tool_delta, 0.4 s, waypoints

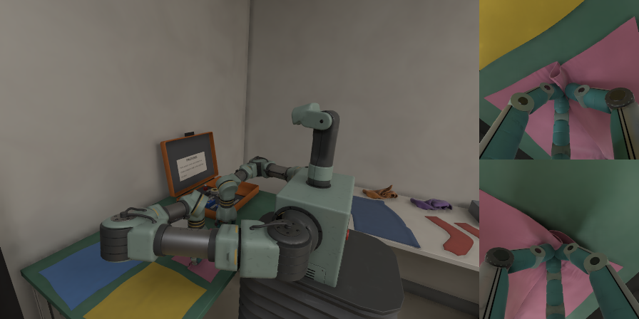R -38 604 843, 1 100 0, 85 -1 -52, 2, tips 0 -14 143, 4 -2 146, -5 -5 145. L -137 603 682, 0 100 -1, -85 1 52, 2, tips 0 17 144, 6 2 146, -4 2 146. Base. Camera 622, 1 28 96, 100 -4 0

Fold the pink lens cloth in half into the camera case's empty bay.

R499501484500500500519t500511494i472489478m527492480 L499499483500500500519t500485492i471511478m527511478 B500500500
